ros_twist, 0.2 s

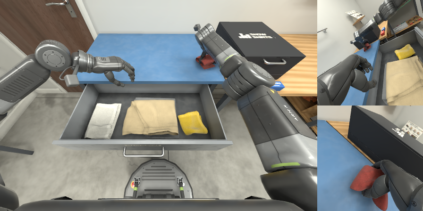R 763 -302 179, 19 2 -98, 31 -95 4, 64, tips 16 12 126, 21 89 127, 4 93 125, -12 92 122, -27 93 108. L 480 136 273, 13 -28 -95, -42 85 -31, 31, tips 15 -24 124, 21 -69 125, 4 -70 125, -12 -71 121, -28 -72 109. Base. Head 0 48. Camera 149 1 597, 54 0 -84, 0 -100 0

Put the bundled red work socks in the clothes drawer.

right_twist: {linear: {x: 0.003, y: 0.004, z: 0.006}, angular: {x: 0.00, y: 0.00, z: 0.00}}
right_gripper: {position: 0.055}
right_thumb: {thumb_x: 0.002, thumb_y: 0.023, thumb_z: -0.006}
right_index: {index_x: 0.000, index_y: -0.025, index_z: -0.005}
right_middle: {middle_x: 0.000, middle_y: -0.019, middle_z: 0.000}
right_ring: {ring_x: 0.000, ring_y: -0.024, ring_z: 0.000}
right_little: {little_x: 0.000, little_y: -0.021, little_z: 0.004}
left_twist: {linear: {x: 0.000, y: 0.000, z: 0.000}, angular: {x: 0.00, y: 0.00, z: 0.00}}
left_gripper: {position: 0.031}
left_thumb: {thumb_x: 0.000, thumb_y: 0.000, thumb_z: 0.000}
left_index: {index_x: 0.000, index_y: 0.000, index_z: 0.000}
left_middle: {middle_x: 0.000, middle_y: 0.000, middle_z: 0.000}
left_ring: {ring_x: 0.000, ring_y: 0.000, ring_z: 0.000}
left_little: {little_x: 0.000, little_y: 0.000, little_z: 0.000}
cmd_vel: {linear: {x: 0.000, y: 0.000}, angular: {z: 0.00}}
head: {pan: 0.00, tilt: 0.00}
